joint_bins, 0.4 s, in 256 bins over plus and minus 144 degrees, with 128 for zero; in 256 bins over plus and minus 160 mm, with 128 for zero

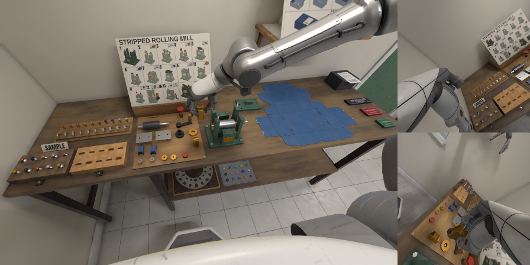R joints 107 64 -111 128 95 -21 -14, 545 -86 203, 18 0 -98, 0 100 0, 17, tips 16 35 133, 26 69 135, 7 69 135, -11 47 60. L joints -2 89 48 123 95 -97 32, 434 517 445, 0 0 -100, -100 0 0, 104, tips 9 10 133, 25 -112 135, 6 -113 135, -11 -113 131. Torso joints 719. Base. Head -9 51. Camera 129 -9 604, 61 -10 -78, -16 -99 0

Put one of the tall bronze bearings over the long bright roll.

124 139 136 124 145 117 106 7 128 128 128 128 128 128 128 128 128 128 128 128 128 128 128 128 128 128 128 255 128 128 128 128 128 128 128 128 128 128 128 128 127 128 128 128 128 128
